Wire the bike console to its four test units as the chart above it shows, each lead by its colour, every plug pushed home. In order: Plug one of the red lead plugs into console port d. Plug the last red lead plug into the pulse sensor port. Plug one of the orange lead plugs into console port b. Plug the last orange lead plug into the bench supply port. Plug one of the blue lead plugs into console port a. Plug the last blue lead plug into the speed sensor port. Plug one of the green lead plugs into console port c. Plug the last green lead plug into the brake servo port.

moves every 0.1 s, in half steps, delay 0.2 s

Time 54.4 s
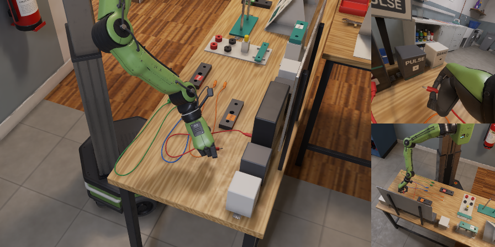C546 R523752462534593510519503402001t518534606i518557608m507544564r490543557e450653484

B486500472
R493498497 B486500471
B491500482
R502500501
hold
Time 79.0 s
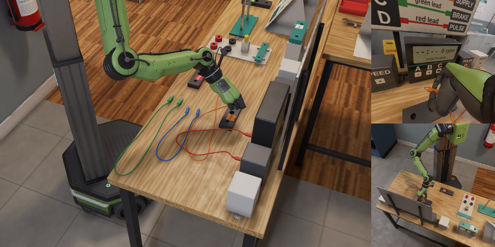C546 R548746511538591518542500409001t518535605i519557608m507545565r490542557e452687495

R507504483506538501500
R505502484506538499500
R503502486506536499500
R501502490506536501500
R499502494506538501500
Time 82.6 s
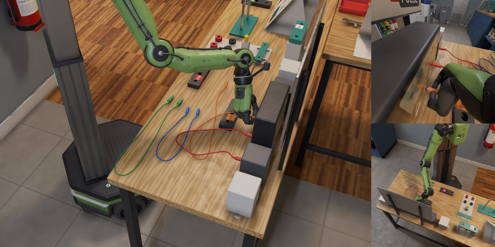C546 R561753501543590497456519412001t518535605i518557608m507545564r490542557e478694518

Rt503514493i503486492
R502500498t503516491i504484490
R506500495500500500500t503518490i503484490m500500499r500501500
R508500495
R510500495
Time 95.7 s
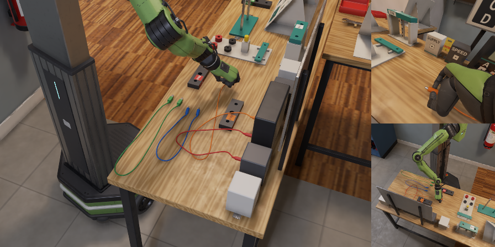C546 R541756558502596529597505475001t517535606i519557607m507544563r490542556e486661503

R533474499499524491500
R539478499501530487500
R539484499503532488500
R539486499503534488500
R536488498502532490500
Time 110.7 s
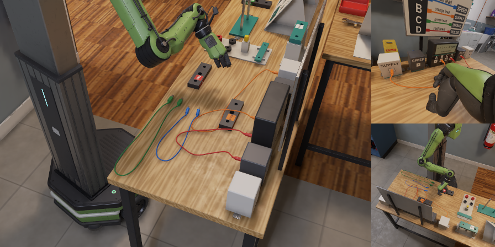C546 R532735555538591516538500408008t518531606i518564608m506544574r490540566e471688509

B428498521
B429498520
B432498519
B436499517
B441499515
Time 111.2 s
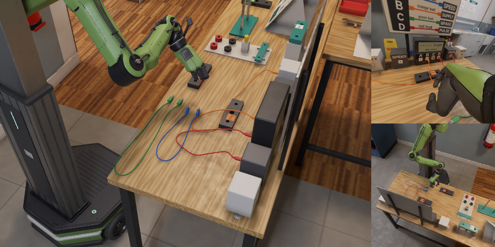C546 R512735539537591518545500411008t518531606i518564608m506544574r490540566e453688486

B448499514
B456499513
B465499509
B474499506
B485500502
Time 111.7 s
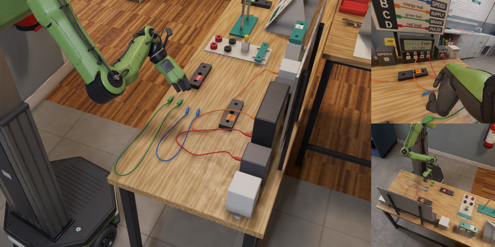C546 R497735524536591521549500413008t518531606i518564608m506544574r490540566e441688469

hold
hold
hold
hold
hold
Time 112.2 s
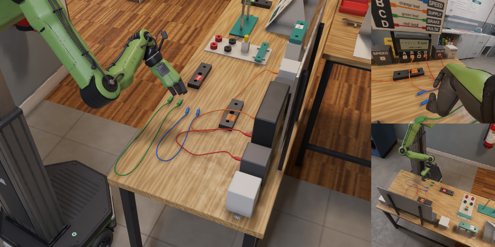C546 R496735522535591520549500413008t518531606i518564608m506544574r490540566e439688466

R513492480497496493500
R527484463494490487500
R538476453493482481500
R540472454491478480500
R536472464491474485500
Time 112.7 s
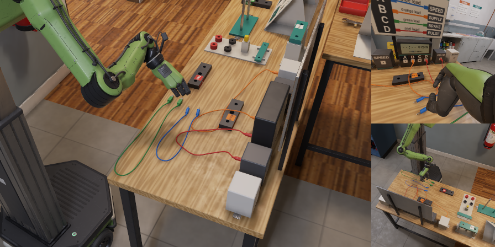C546 R501732516541589520555493417008t518531606i518564608m506544574r490540566e444679459

R530474478491470488500
R520478491493468493500
R511484502493468496500
R499494509494468501500
R492502514494468506500
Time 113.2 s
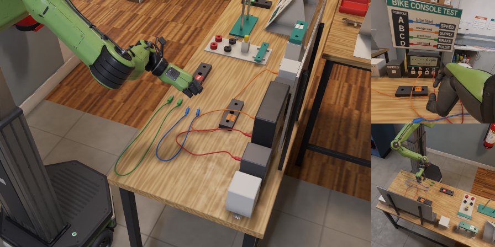C546 R508726511544586525574481435008t518531606i518564608m506544574r490540566e456653453

R484510518492468509500
R476516520493470512500
R466522521492472516500
R460526520493474519500e518476525
R462526512494478517500e521474534
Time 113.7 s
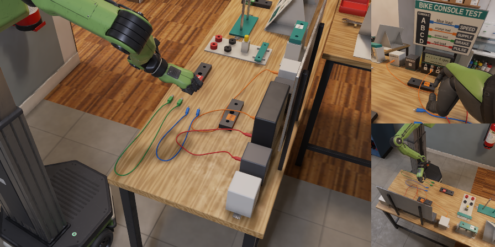C546 R503729516528591530590486459008t518531606i518564608m506544574r490540566e467636462

R470522510494484513500e531462557
R481514507498492508500e524476545
Re511488523
R497502498
hold
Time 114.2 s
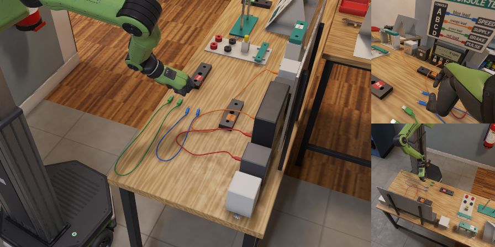C546 R496733519516594530595494470008t518531606i518564608m506544574r490540566e472631471

hold
R500510500e499510497
R500526500e499526497
R500542500e506534513
R500554500e515532537
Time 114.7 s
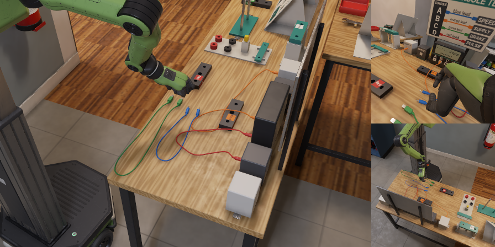C546 R496736518516594530595494470008t518531606i518564608m506544574r490540566e472633471

R499560502e515534540
R499556502e508542521
R498550499501500498500e500546500
R498538499e491554473
R498522499e485546460
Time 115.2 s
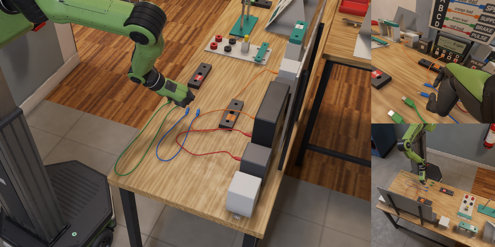C546 R496749518515594529595494471008t518531606i518564608m506544574r490540566e474643476

Re490522475
hold
hold
hold
R506502499
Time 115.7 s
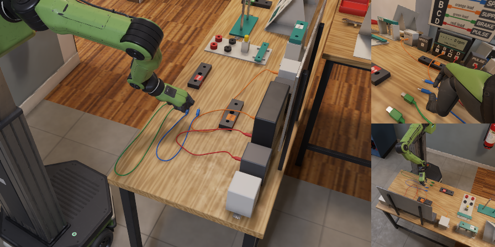C546 R496752518515594530595494471008t518531606i518564608m506544574r490540566e472649470

R509504496e489512477
R515508491e468536441
R518514485500498500500e457550429
R513516490502498501500e460546443
R508512495e471536463
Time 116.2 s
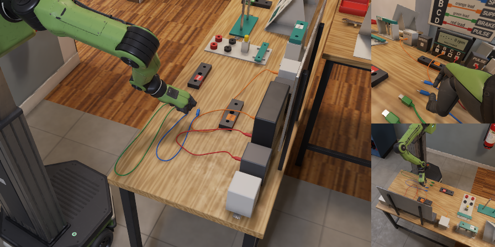C546 R499754516515594530596494471008t518531606i518564608m506544574r490540566e467655462

R504506500e482524480
Re490512489
hold
hold
hold
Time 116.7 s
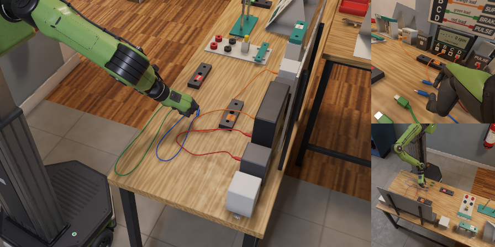C546 R500756515515594530596494471008t518531606i518564608m506544574r490540566e462660457

R502504504500498500500
R507506507501498498500
R510512513501496498500
R511518521501494498500
R506524525
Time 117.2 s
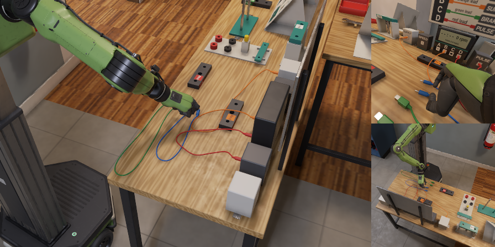C546 R501757517515594531596494473008t518531606i518564608m506544574r490540566e458667453

R504526524503496499500
R501522517502498501500
R502518508
R501512503
R502510501
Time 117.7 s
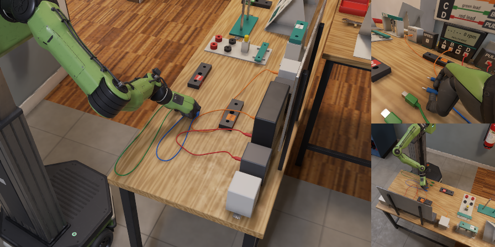C546 R502764521514594532597494476008t518531606i518564608m506544574r490540566e448684451

R501504503500500500500
hold
Rt500499502
Rt500503502i500495500
hold
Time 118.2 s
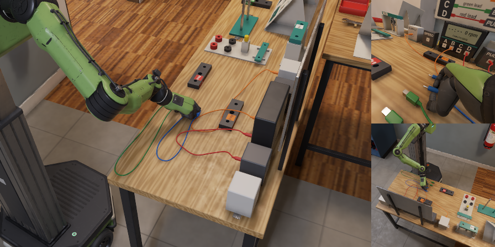C546 R501764521513594532597494476007t518532605i518564608m506544574r490540566e447685451

Rt500503501i500495500
Rt500502501i501494500
hold
Rt500499500i501498498
R503504499t500502498i501496496m500500498r500500498
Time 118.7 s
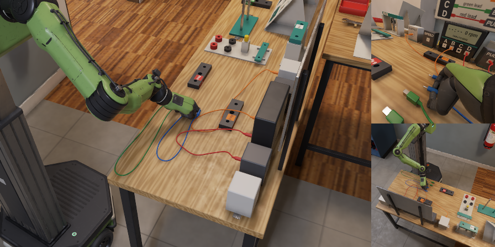C546 R501764521513594532597494476001t518534606i519557609m506544574r490540566e447685451

Rt500506497i501494495m500500497r500500497
Ri501493496
Rt500507498i501492497m500500497r500500497
Rm500500497r500500497
Rm500500497
